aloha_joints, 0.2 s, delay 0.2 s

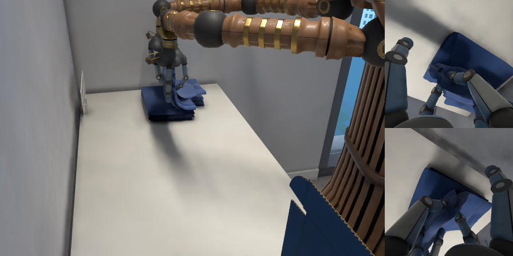R joints 56 82 -89 81 82 -89 -158, 758 -454 136, 0 0 -100, -100 -5 0, 4, tips 0 -7 174, 116 0 177, 0 16 173, -116 0 177. L joints -11 89 -100 60 -85 81 73, 696 -255 136, 0 0 -100, 100 5 0, 7, tips 0 6 176, 115 0 177, -1 -20 174, -116 0 177. Torso joints 297. Base. Camera 482 1159 740, 7 -87 -49, -100 -9 1
[-0.185, 1.562, -1.746, 1.043, -1.491, 1.410, 1.277, 0.03, 0.000, 0.006, 0.176, 0.115, 0.000, 0.177, -0.001, -0.020, 0.174, -0.116, 0.000, 0.177, 0.982, 1.434, -1.561, 1.416, 1.429, -1.558, -2.761, 0.02, 0.000, -0.007, 0.174, 0.116, 0.000, 0.177, 0.000, 0.016, 0.173, -0.116, 0.000, 0.177, 0.297, 0.000, 0.000, 0.000]

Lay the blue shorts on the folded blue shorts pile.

[-0.196, 1.537, -1.753, 0.978, -1.499, 1.394, 1.226, 0.00, 0.000, -0.018, 0.158, 0.116, 0.000, 0.177, 0.000, 0.010, 0.153, -0.116, 0.000, 0.177, 0.938, 1.413, -1.566, 1.349, 1.408, -1.536, -2.783, 0.00, 0.000, 0.011, 0.160, 0.116, 0.000, 0.177, 0.000, -0.012, 0.153, -0.116, 0.000, 0.177, 0.297, 0.000, 0.000, 0.000]
